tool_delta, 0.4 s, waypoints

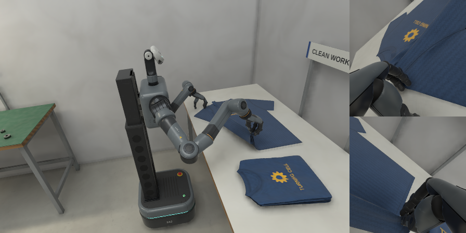R 372 727 990, -1 100 1, 99 0 14, 0, tips 15 38 123, 24 50 125, 6 51 124, -13 48 121. L 123 835 1537, -6 100 -1, -99 -6 -13, 58, tips 17 -9 124, 27 -84 125, 6 -84 125, -16 -84 121. Base. Camera 1655, -5 51 86, 99 11 0

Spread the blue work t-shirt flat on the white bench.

R499499500500500500500t506534482i498479489m500490494r500500500 L500501478500500500499t500500500i500501500m500500500r500500500 B500500500
